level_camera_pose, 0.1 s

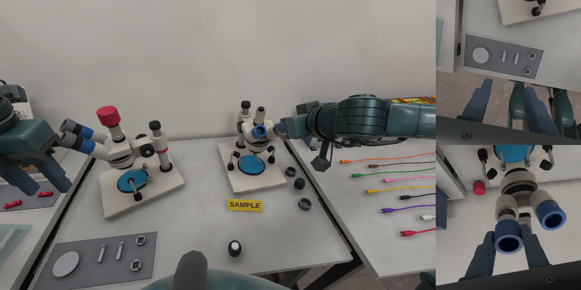R 184 283 407, -18 60 78, -96 6 -27, 34. L -295 261 194, 1 100 0, 100 -1 10, 44. Base. Camera 1302, 0 65 76, 100 0 0
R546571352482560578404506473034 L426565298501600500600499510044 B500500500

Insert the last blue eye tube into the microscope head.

R546571352482560578404506473000
